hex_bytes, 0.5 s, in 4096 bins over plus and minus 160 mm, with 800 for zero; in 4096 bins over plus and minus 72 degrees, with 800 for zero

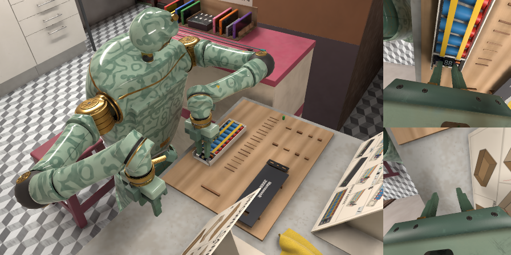R -167 713 508, 0 100 1, 77 1 -64, 44. L -26 811 787, 0 99 -12, 77 -7 -63, 23. Base. Camera 851, -5 66 75, 100 8 0

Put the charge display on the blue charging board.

80080080080080080099B7E980D825853871801E1E800800800
